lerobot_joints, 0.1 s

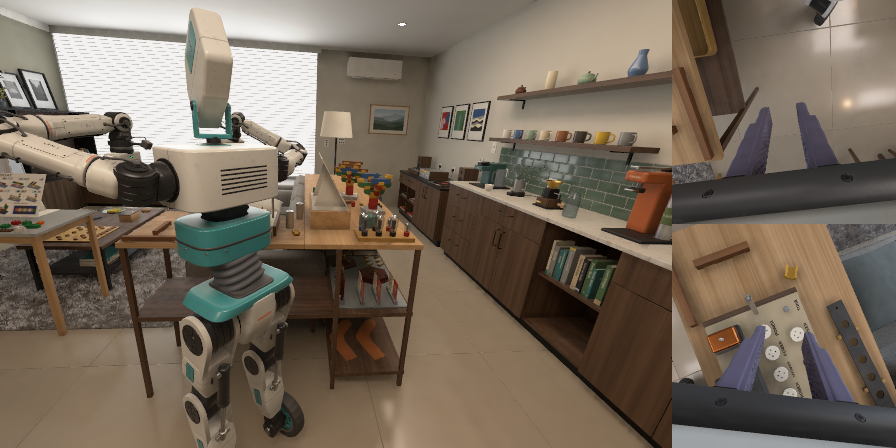R joints 96 67 -66 106 -91 97 30, 499 -339 291, 40 6 -91, 15 -99 0, 46. L joints 113 38 -89 114 -68 96 -62, 371 130 240, 0 0 -100, -64 76 0, 32. Torso joints 407. Base. Camera -750 577 517, 51 -80 -31, -83 -55 5
{"right_j1.pos": 96.3, "right_j2.pos": 66.9, "right_j3.pos": -66.1, "right_j4.pos": 105.9, "right_j5.pos": -91.4, "right_j6.pos": 97.1, "right_j7.pos": 29.6, "right_grip.pos": 36, "left_j1.pos": 112.6, "left_j2.pos": 37.8, "left_j3.pos": -89.2, "left_j4.pos": 114.0, "left_j5.pos": -67.7, "left_j6.pos": 96.2, "left_j7.pos": -62.4, "left_grip.pos": 25, "t1.pos": 407.0, "forward.pos": 0.0, "left.pos": 0.0, "turn_left.pos": 0.0}

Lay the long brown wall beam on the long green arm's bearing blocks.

{"right_j1.pos": 96.3, "right_j2.pos": 66.8, "right_j3.pos": -66.2, "right_j4.pos": 105.9, "right_j5.pos": -91.5, "right_j6.pos": 97.1, "right_j7.pos": 29.7, "right_grip.pos": 36, "left_j1.pos": 112.6, "left_j2.pos": 38.0, "left_j3.pos": -89.1, "left_j4.pos": 114.3, "left_j5.pos": -67.7, "left_j6.pos": 96.1, "left_j7.pos": -62.3, "left_grip.pos": 25, "t1.pos": 407.0, "forward.pos": 12.2, "left.pos": 0.0, "turn_left.pos": -0.9}
